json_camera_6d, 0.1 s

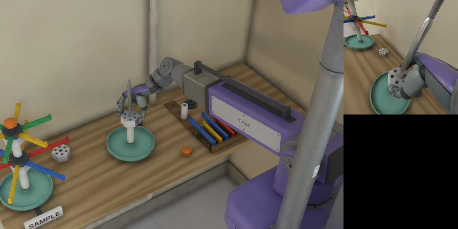R -142 7 1723, -18 91 37, -90 -31 31, 53, tips 15 12 122, 24 80 123, 7 81 123, -8 29 64, -18 31 56. Base. Camera 1297, 3 -75 -66
{"arm": {"position": [-0.142, 0.007, 1.723], "rotation": [-0.393, 0.277, -0.877, -0.901, -0.306, 0.308], "gripper": 0.053, "thumb": [0.015, 0.012, 0.122], "index": [0.024, 0.080, 0.123], "middle": [0.007, 0.081, 0.123], "ring": [-0.008, 0.029, 0.064], "little": [-0.018, 0.031, 0.056]}, "base": [0.000, 0.000, 0.000]}

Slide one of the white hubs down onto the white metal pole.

{"arm": {"position": [-0.140, 0.002, 1.722], "rotation": [-0.393, 0.280, -0.876, -0.901, -0.308, 0.306], "gripper": 0.055, "thumb": [0.015, 0.010, 0.122], "index": [0.024, 0.082, 0.123], "middle": [0.007, 0.083, 0.123], "ring": [-0.007, 0.029, 0.064], "little": [-0.016, 0.031, 0.056]}, "base": [0.000, 0.000, 0.000]}
